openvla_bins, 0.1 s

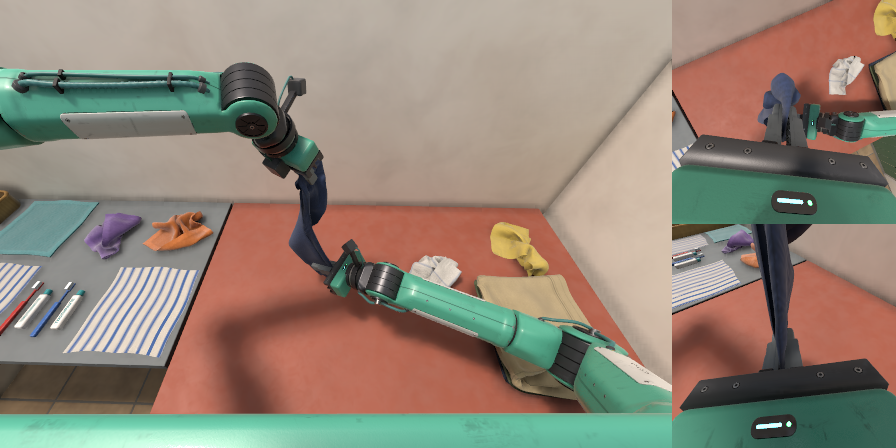R -49 111 731, -75 -9 65, 51 -70 49, 4. L -57 -97 547, 28 31 91, 81 44 -40, 7. Base. Head 0 48. Camera 1571, 0 -67 -75

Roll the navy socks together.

128 128 128 128 128 128 0 123 134 125 125 120 123 11 128 128 128 128 128
